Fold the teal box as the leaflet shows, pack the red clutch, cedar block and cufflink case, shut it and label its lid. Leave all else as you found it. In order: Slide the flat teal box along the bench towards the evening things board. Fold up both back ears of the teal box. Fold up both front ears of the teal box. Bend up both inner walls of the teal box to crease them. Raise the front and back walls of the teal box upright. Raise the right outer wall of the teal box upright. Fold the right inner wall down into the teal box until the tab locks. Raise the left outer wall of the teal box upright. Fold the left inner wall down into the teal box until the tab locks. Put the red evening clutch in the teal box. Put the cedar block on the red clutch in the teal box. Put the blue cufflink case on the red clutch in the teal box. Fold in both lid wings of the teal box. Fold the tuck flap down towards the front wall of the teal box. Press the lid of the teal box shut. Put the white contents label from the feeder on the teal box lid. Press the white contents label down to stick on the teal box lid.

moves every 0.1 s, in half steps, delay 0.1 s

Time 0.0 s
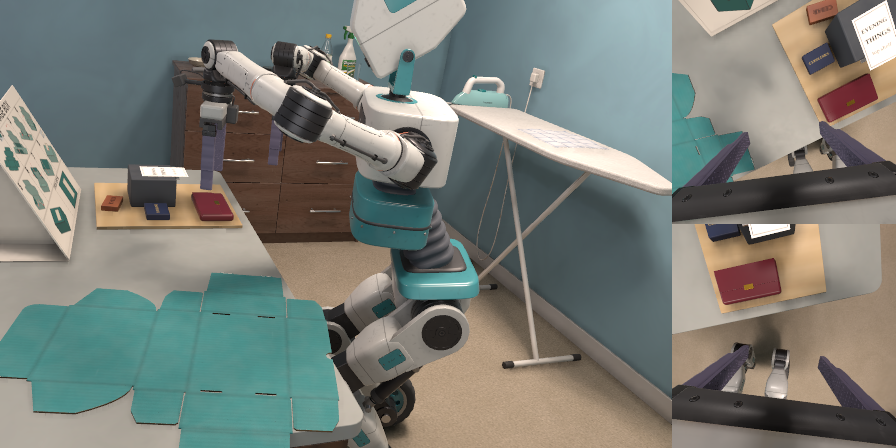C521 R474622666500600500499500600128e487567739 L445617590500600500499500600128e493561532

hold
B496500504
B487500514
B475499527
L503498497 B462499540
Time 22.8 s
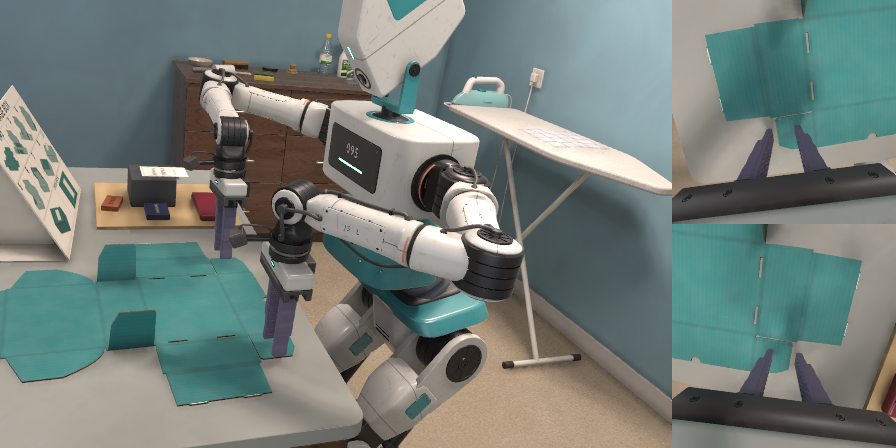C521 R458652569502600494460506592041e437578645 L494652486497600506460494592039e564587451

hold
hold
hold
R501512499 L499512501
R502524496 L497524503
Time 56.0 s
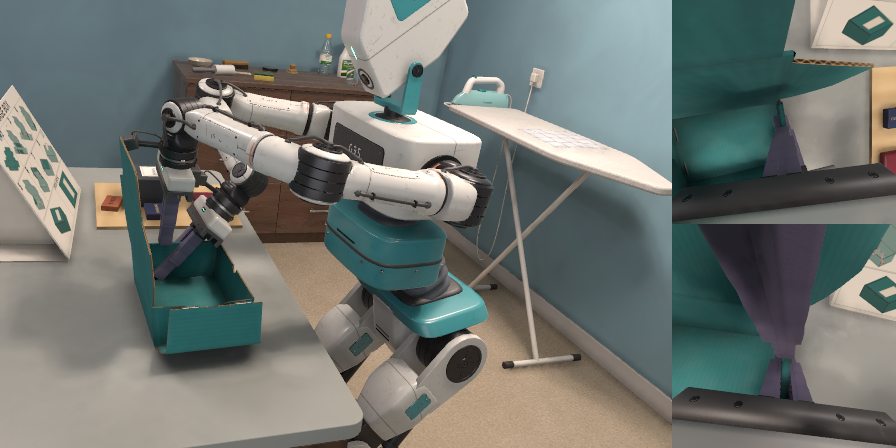C521 R429654539441576474459500591009e437580621 L433636540489599511460485591000e502576491

hold
hold
hold
hold
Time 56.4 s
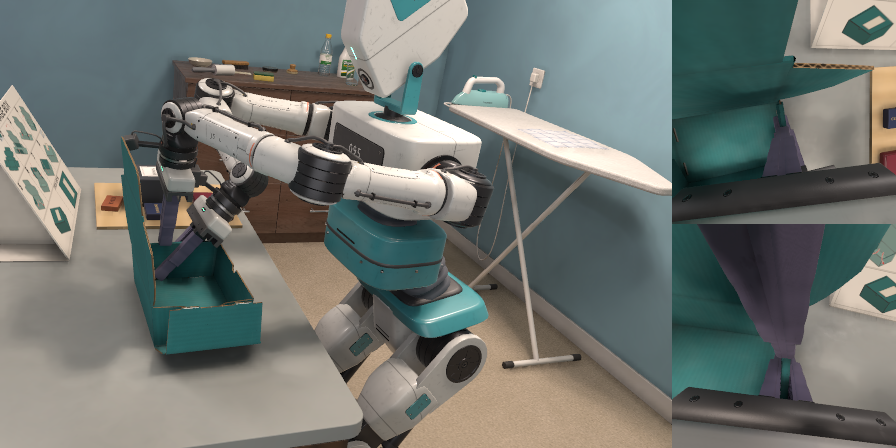C521 R429654539441576473459501591010e437580621 L433636540489599512460485591000e502576491

hold
hold
R493516498 L489520518
R490500498 L483484535e484480539
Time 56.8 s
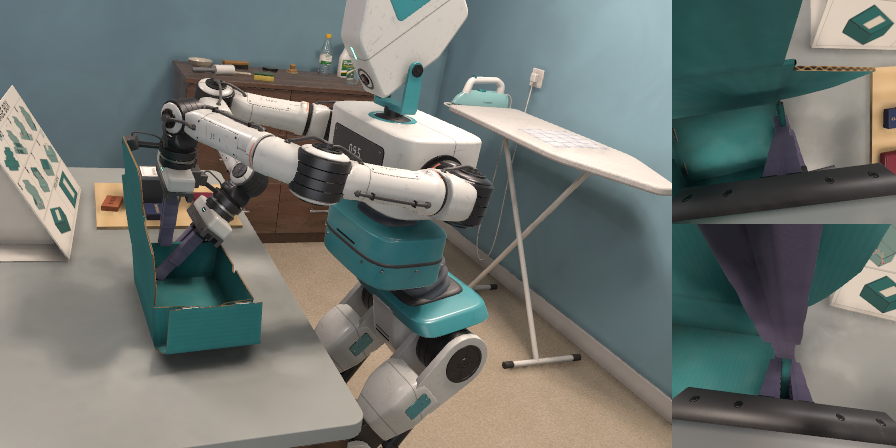C521 R429654539441576473459501591009e437580621 L433636540489599511460485591000e502576491

R490498498 L476448548e486462547
R494498500 L484420530
L504422496504500504500
L522440459507500505500
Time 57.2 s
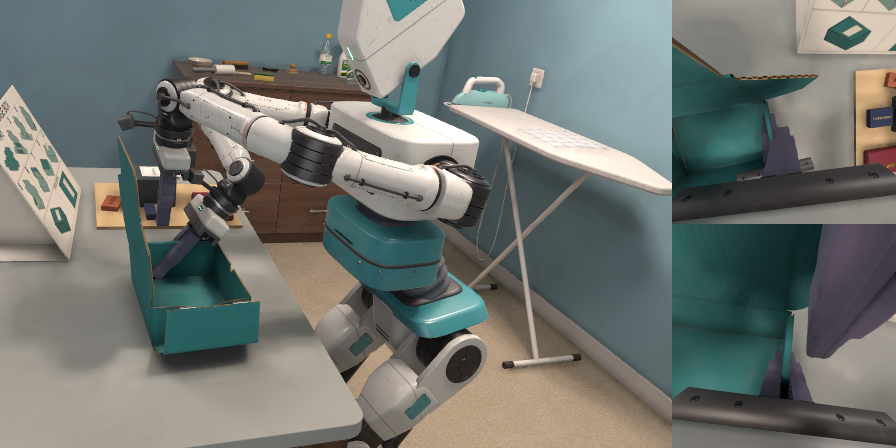C521 R428653539442577473459500591009e437579622 L429626547490599510460486591000e499570501

L535462431512500505500
L541482420515500505524
L543494413518500505500
L543494413518502505540e573518410
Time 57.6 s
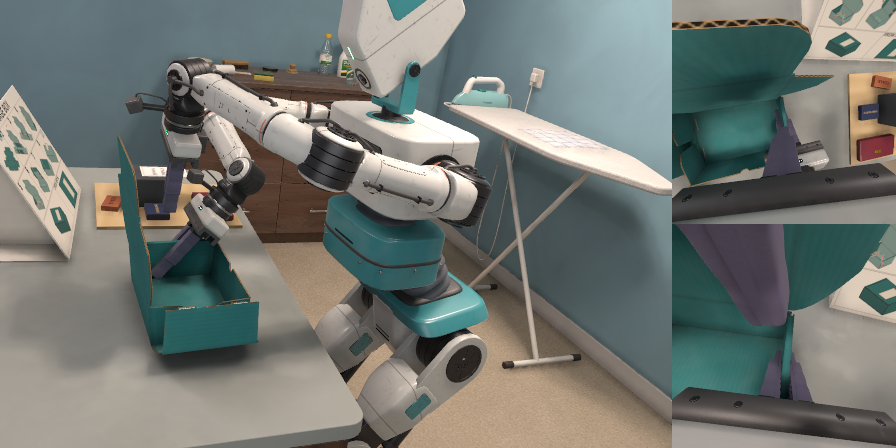C521 R428653539441577474459500591009e437579621 L436616534486597518461477589000e509568485

L544494414517502504540e573520423
L543494416517500504540e570526434
L543496413518500505540e572530440
L543494413518500505540e572530448
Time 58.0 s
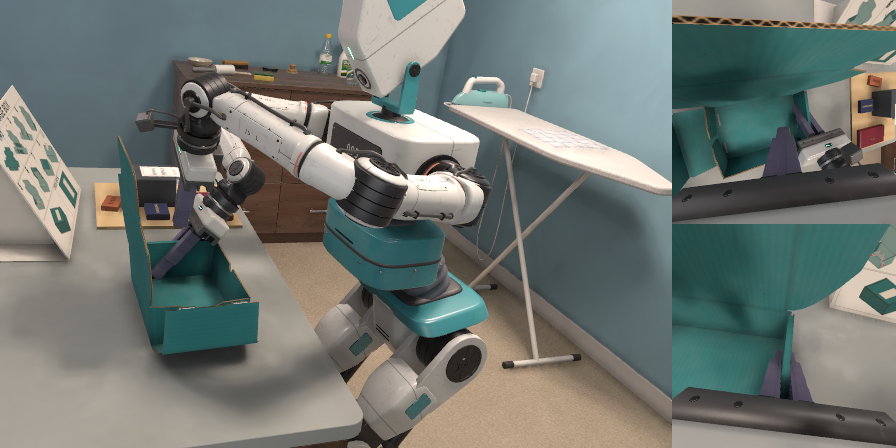C521 R428653539441577474459500591009e437579622 L445615515482593532463464585000e525573467

L543494413517502504540e569526460
L543494413515502505540e564524466
L543496413517500507540e565522471
L543498413518500505540
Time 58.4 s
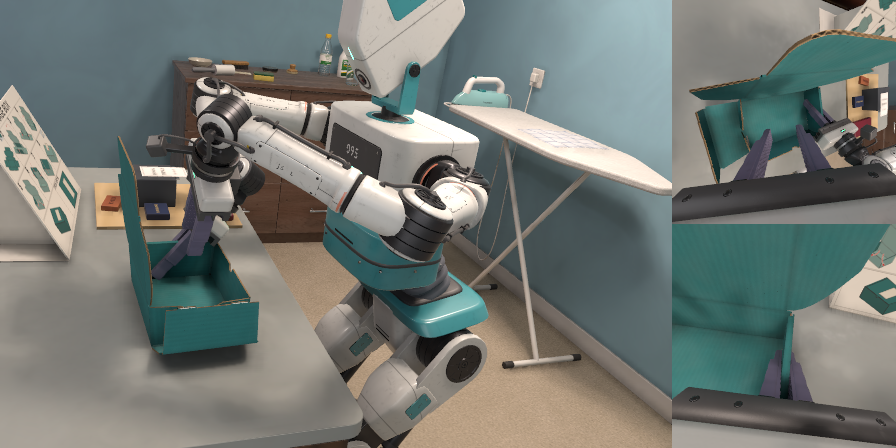C521 R428653539441577474459500591009e437579622 L455613496478587544466451580052e540579457

L540512416517500504539
L538528423515502505500
L533548432517502507500
L524566446517500507500
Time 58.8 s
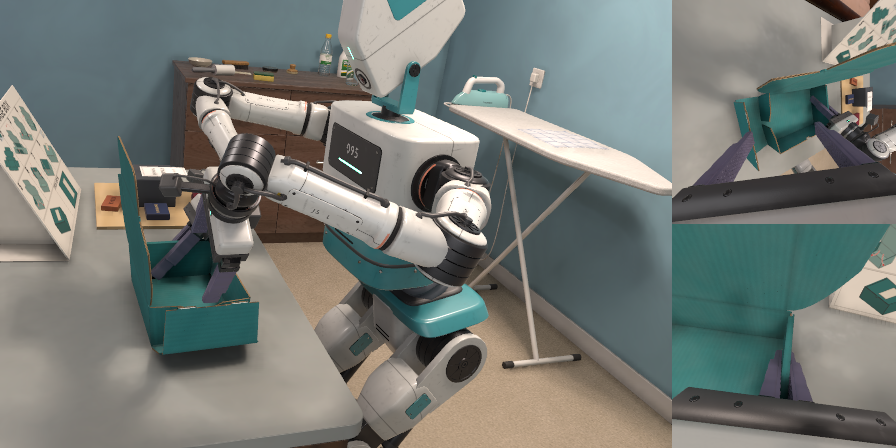C521 R428653539441577474459500591009e437579622 L464615477474579555469439573112e552585453

L511578474514500504500
L500584500511500503500
L487580528507500502500e507528502
L479568546
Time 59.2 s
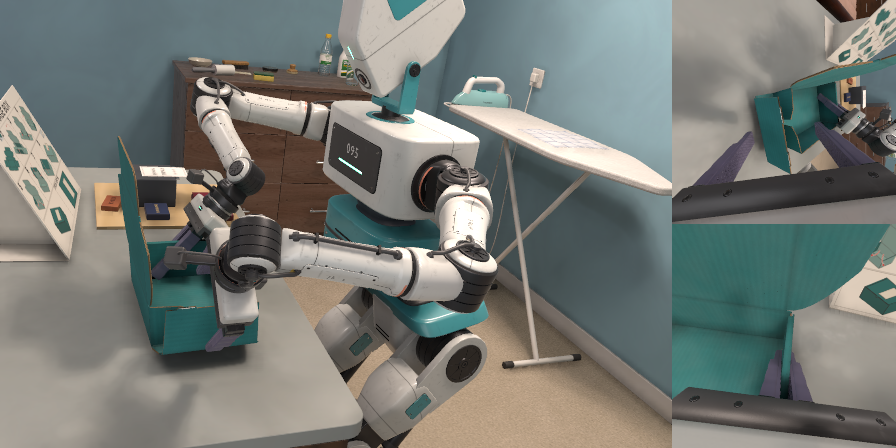C521 R428653539441577474459500591009e437579622 L467631471471571564472430565112e557594452

L479534543
L486502529499498501500
R500500500 L491480519497496503500
L493474517498494504500
